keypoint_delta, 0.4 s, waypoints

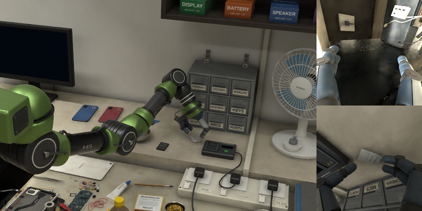R 170 843 1570, 19 97 15, -71 3 71, 51, tips 0 -34 132, 12 34 134, -12 34 134. L -635 982 1535, 22 54 81, -15 84 -52, 126, tips 0 75 145, 12 -74 147, -12 -74 147. Camera 1674, 1 42 91, 100 -3 0

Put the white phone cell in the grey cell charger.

R504499503497502516478506473t500499499i500500499m500500499 L500500500
